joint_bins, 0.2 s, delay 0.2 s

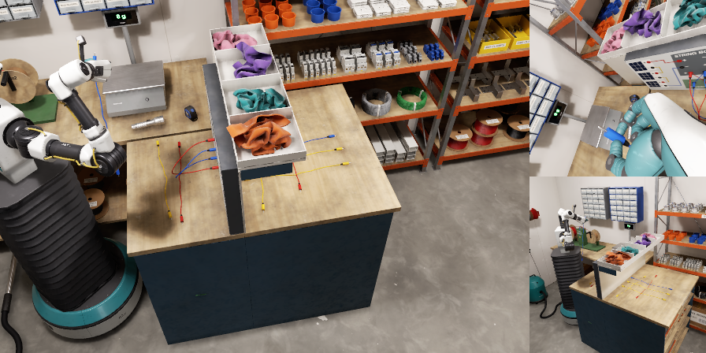R joints 84 71 121 114 -105 124, 305 -279 664, 27 90 -34, 83 -40 -39, 1, tips 18 35 106, 19 56 107, 7 45 62, -10 43 56, -22 42 51. Torso joints 408. Base. Camera -477 -1727 1691, 51 44 -73, 63 -78 -3

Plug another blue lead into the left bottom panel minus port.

128 125 128 126 126 129 0 128 128 128 128 128 128 128 128 128 128 128 128 128 128 128 128 128 128 128
